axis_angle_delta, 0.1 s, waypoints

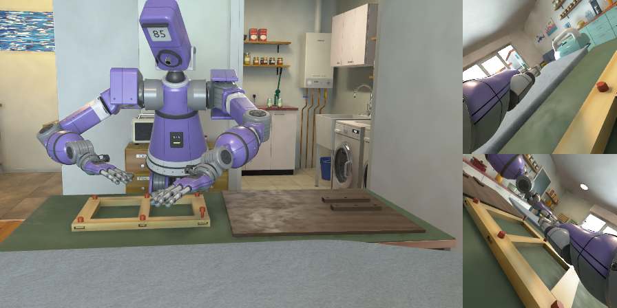R 495 -165 890, 37 31 -88, 67 56 48, 30, tips 55 104 74, 27 143 97, 4 153 102, -17 145 98. L 745 29 899, 40 -24 -88, -75 46 -47, 30, tips 56 -104 74, 27 -143 97, 4 -154 102, -17 -145 98. Base. Camera 1775 82 1243, -98 8 -17, 8 100 1

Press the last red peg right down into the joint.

right position: 0.0 0.0 0.0; gripper: 2.9; index: 0.0 0.0 0.1; middle: 0.0 -0.1 0.1; ring: 0.0 0.0 0.0
left position: 0.0 0.1 -2.8; rotation: 0.70 0.15 -0.70 0.1; gripper: 2.9; thumb: 0.1 0.0 0.0; index: 0.0 0.0 0.0; middle: 0.0 0.0 0.0; ring: 0.0 0.1 0.0
base: 0.0 0.0 0.0
